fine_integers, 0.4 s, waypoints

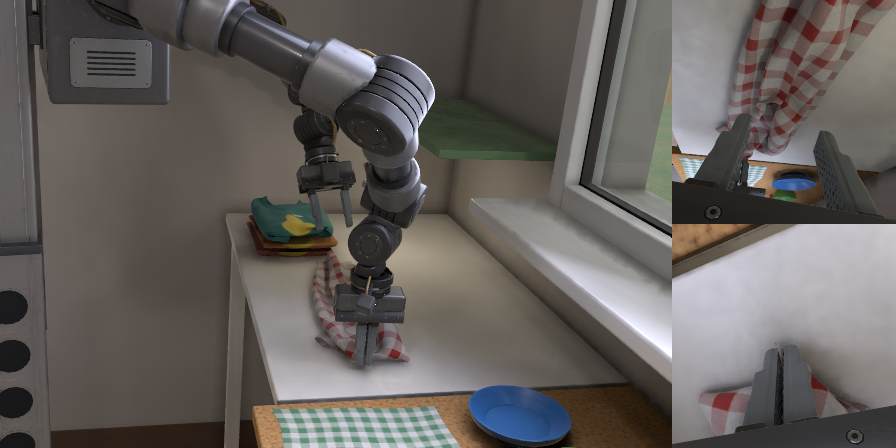R 426 -343 763, 0 0 -100, -96 29 0, 3. L 495 -12 880, 5 -54 -84, 99 -10 12, 50. Base. Camera -91 -1375 1386, 38 87 -32, 93 -37 8
42642,-34337,76332,-18671,25263,-68,259,49514,-1221,87975,19863,17392,-4610,5037,0,0,0

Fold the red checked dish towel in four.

42805,-33698,82517,-19663,24489,-39,177,49502,-1220,87999,19862,17392,-4608,5037,-3,0,-6
